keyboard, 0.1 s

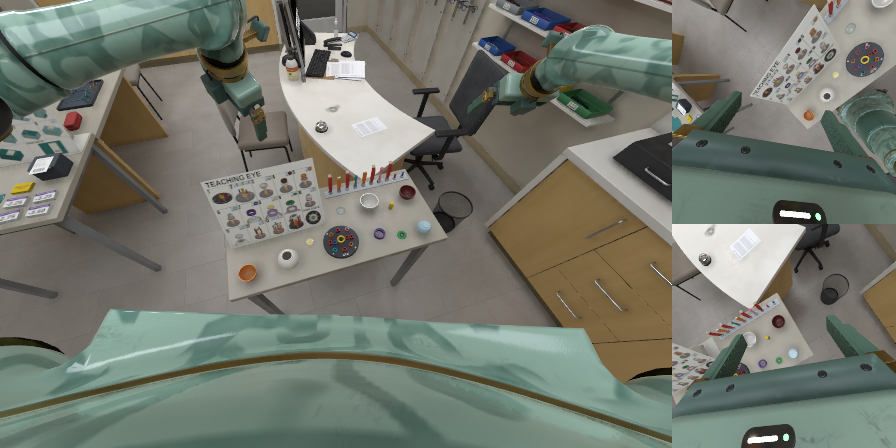R 419 349 564, 2 81 58, 100 0 -4, 110. L -199 289 451, -20 91 36, 66 39 -64, 110. Base. Camera 882, 0 86 52, 100 0 0

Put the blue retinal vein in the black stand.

L> a22 r11 s11 k2 q2
